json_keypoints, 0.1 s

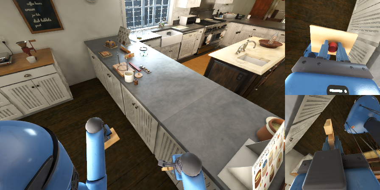R 356 -44 144, 19 12 -97, -88 -42 -22, 15. L 360 377 144, 20 11 -97, 85 -51 11, 29. Base. Head 22 42. Camera 108 30 833, 69 28 -67, 37 -93 0
{"right": {"points": [333.5, -58.8, 260.9, 371.7, -36.7, 147.9, 340.6, -51.7, 140.0]}, "left": {"points": [336.9, 363.9, 261.1, 381.3, 364.9, 147.0, 339.6, 389.8, 141.5]}, "base": [0.0, 0.0, 0.000], "head": [0.384, 0.733]}

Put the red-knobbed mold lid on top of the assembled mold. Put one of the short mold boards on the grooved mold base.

{"right": {"points": [333.6, -57.9, 261.0, 365.1, -39.2, 146.3, 347.5, -47.7, 141.8]}, "left": {"points": [337.0, 364.6, 261.2, 369.1, 373.0, 145.4, 352.1, 383.2, 143.2]}, "base": [27.9, 41.4, 0.000]}
